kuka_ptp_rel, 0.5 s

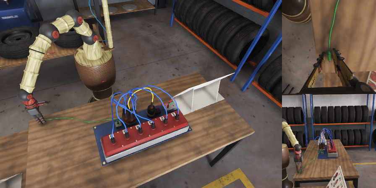R joints 53 29 50 54 -3 44 44, 436 -554 16, 0 -6 -100, 100 -9 1, 26. Torso joints 222. Base. Camera 1349 -217 1059, -58 32 -75, 47 88 1

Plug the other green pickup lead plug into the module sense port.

PTP_REL {A1 0.02, A2 0.08, A3 -0.07, A4 -0.04, A5 0.09, A6 0.13, A7 -0.10}
GRIP(0.2)
